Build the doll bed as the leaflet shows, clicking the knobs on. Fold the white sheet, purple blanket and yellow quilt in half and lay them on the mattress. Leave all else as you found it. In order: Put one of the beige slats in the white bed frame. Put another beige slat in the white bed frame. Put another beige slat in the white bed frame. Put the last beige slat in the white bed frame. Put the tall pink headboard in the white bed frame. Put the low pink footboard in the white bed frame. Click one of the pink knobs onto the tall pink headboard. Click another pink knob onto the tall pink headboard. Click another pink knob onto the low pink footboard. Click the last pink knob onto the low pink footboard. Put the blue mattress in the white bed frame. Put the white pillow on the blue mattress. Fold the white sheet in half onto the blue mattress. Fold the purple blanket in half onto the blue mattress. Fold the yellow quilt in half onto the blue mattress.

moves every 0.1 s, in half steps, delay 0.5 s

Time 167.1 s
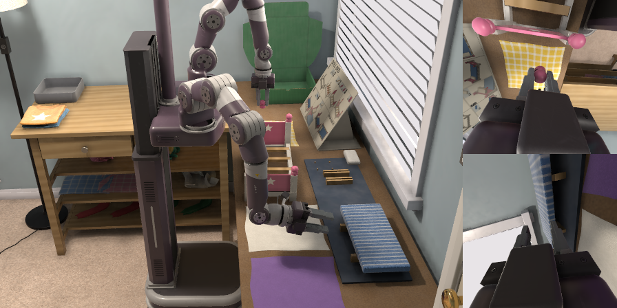C531 R567759573597525502475597500042e502678585 L525735747500600500401500511024e503611746

R534498542500490500500 B500499477
R532496544500490500500 B501499476
R535496547500490500500 B501499476
R537498545500490500500 B501498476
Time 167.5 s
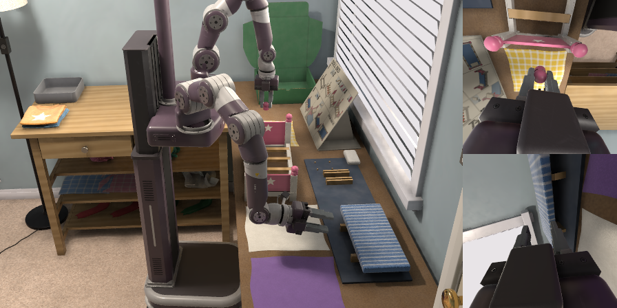C531 R567759573597526502474597500042e501677585 L529735742500600500401500517024e506611742

R536498545500490500500 B501498476
R534498542501490498500 B500499476
R536498545499490498500 B500499476
R533496546498490499500 B501499476
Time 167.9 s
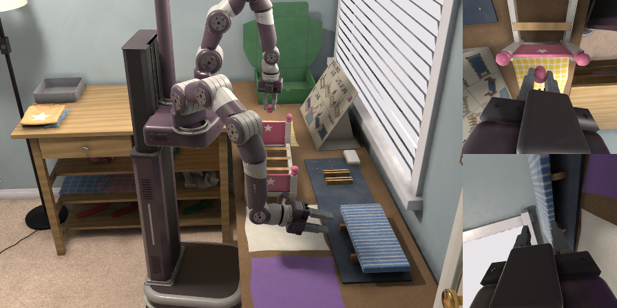C531 R566759573597526503474597500042e500678586 L532735736500600500403500524024e510611737

R534496542500492500500 B501499477
R535498540500492500500 B500499477
R532498542500490500500 B500499478
R530496541500490500500 B501499478
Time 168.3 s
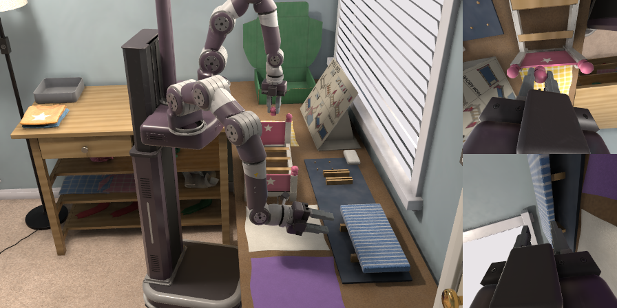C531 R567759573597525503475597500042e499678586 L535735728500600500405500531024e513611732

R529498537500492500500 B501499479
R530498535500492500500 B500499480
R528498535500492500500 B500499482
R524496533500494500500 B501499483
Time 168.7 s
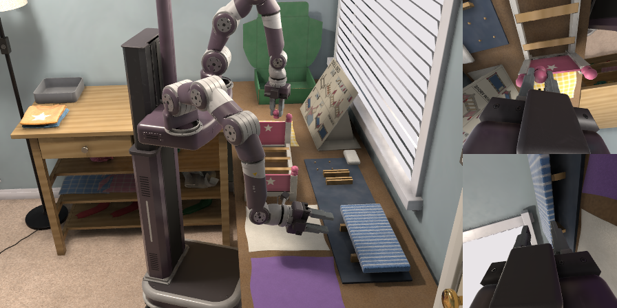C531 R566759573597526502474597499042e498678587 L538735722500600500407500538024e516611726

R523498529500494500500 B501499484
R522498527500494500500 B500499485
R518498526500494500500 B500499487
R517496523 B500500488
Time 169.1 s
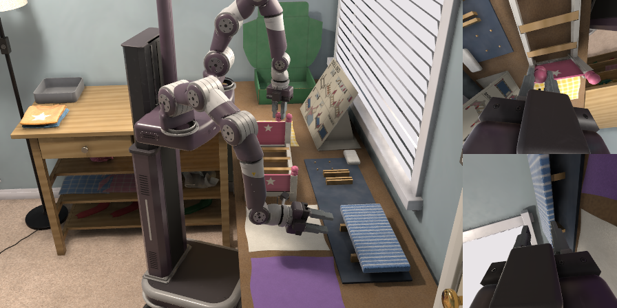C531 R566759573597526502474597500042e496679587 L539735716500600500410500544024e518611722

R514498518500496500500 B500500490
R512498516500496500500 B501499491
R511498513 B501499493
R508498510500498500500 B500500495
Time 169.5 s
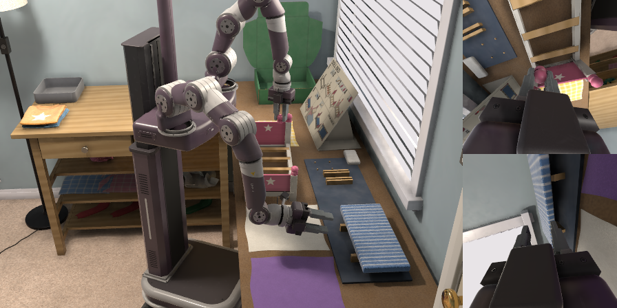C531 R566759573597526502474597500042e495679588 L541735711500600500412500548024e519611718

R504496507 B500500496
R500496506
hold
hold
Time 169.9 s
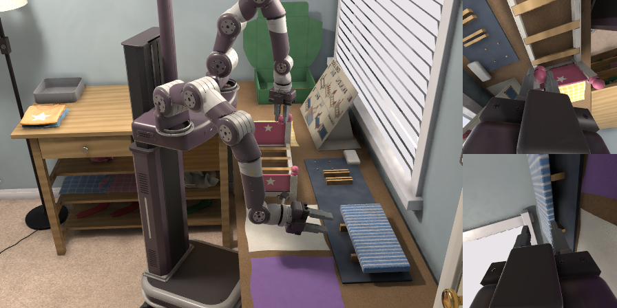C531 R566759573597526502474597500042e494679588 L541735708500600500414500550024e520611715

hold
L492500490500502500500
L483502477
L474502460500504500500e485504473
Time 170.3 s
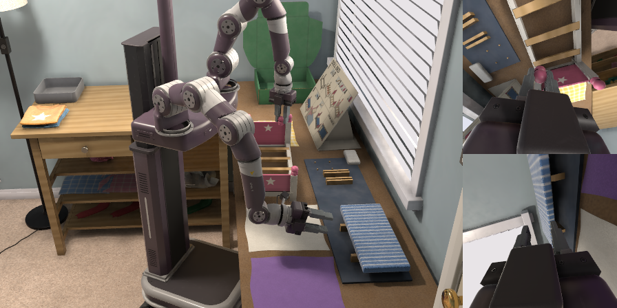C531 R566759573597526502474597500042e494679589 L541735707500600500414500551024e520611714

L465504445498506499500e481506464
L460504435498508499500e479504457
L459504431498508501500
L459506431498508501500
L459506431498508501500
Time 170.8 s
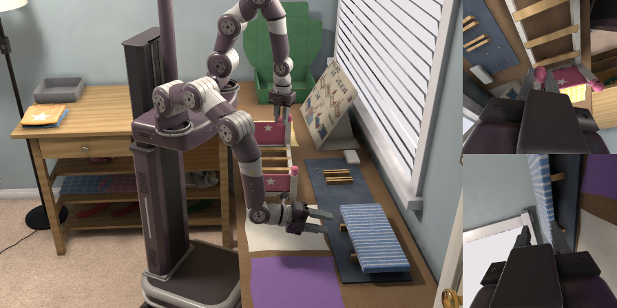C531 R566759573597526502474597500042e494679589 L540735705500600500415500552024e520611712

L459504431498508501500
L459504431498508501500
L459506431498508501500
L459506431498508501500
